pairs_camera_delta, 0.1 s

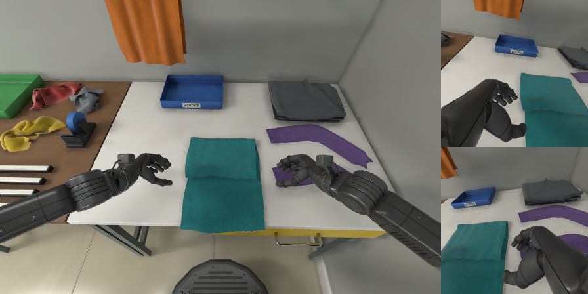R 183 82 621, -68 35 65, 28 -69 67, 52, tips 15 13 124, 21 80 125, 4 80 125, -12 81 122, -28 82 109. L -162 80 623, 68 36 64, 26 69 -67, 52, tips 15 -13 124, 21 -80 125, 4 -80 125, -12 -80 121, -28 -83 109. Base. Head 0 52. Camera 1438, 0 -61 -79

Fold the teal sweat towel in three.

R: position x=-2 y=+8 z=-6 rotation rx=+6.5 ry=-1.3 rz=-6.6 grip=-1 thumb thumb_x=+0 thumb_y=+0 thumb_z=+0 index index_x=+0 index_y=+0 index_z=+0 middle middle_x=+0 middle_y=+0 middle_z=+0 ring ring_x=+0 ring_y=+0 ring_z=+0 little little_x=+0 little_y=+0 little_z=+0 | L: position x=+2 y=+8 z=-6 rotation rx=+6.5 ry=+1.3 rz=+6.6 grip=+1 thumb thumb_x=+0 thumb_y=+0 thumb_z=+0 index index_x=+0 index_y=+0 index_z=+0 middle middle_x=+0 middle_y=+0 middle_z=+0 ring ring_x=+0 ring_y=+0 ring_z=+0 little little_x=+0 little_y=+1 little_z=+0 | base forward=+0 left=+0 turn_left=+0.0 | head pan=+0.0 tilt=-0.1
